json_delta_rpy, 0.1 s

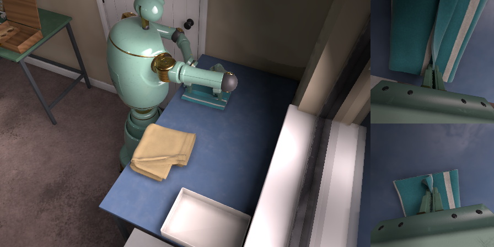R 412 -279 32, 11 -14 -98, -76 -64 1, 5. L 282 -125 31, 0 0 -100, -77 -64 0, 3. Base. Camera -404 -1280 1338, 31 55 -77, 87 -49 0

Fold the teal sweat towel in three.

{"right": {"grip": 0.02}, "left": {"position": {"x": 0.4, "y": -0.1, "z": -0.4}, "grip": 0.00}}
